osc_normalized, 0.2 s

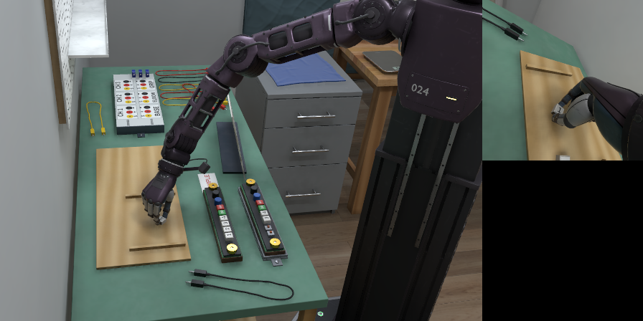R 346 -520 21, 0 0 -100, 100 1 0, 6, tips 12 26 105, 12 53 107, 5 36 62, -8 34 55, -18 33 50. Base. Camera 1178 162 896, -73 -41 -54, -53 85 7

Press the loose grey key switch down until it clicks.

[0.000, 0.000, 0.000, 0.000, 0.000, 0.000, 1.00, 0.012, 0.091, -0.041, 0.021, -0.096, -0.048, 0.004, 0.000, -0.013, 0.000, -0.002, -0.008, 0.002, 0.000, -0.010, 0.000, 0.000, 0.000]
